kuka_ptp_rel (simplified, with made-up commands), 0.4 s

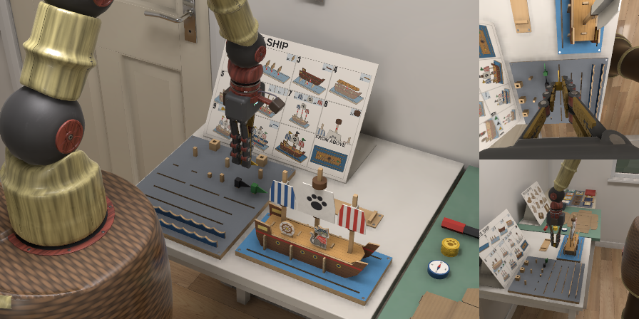R joints -6 30 32 94 5 23 -100, 567 67 145, 0 3 -100, -98 -20 0, 13. Torso joints 410. Base. Camera -508 -922 1207, 59 55 -59, 67 -74 -2

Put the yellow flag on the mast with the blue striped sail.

PTP_REL {A1 7.69, A2 -8.08, A3 -0.75, A4 5.87, A5 -1.97, A6 3.06, A7 -5.83}
GRIP(9.2)
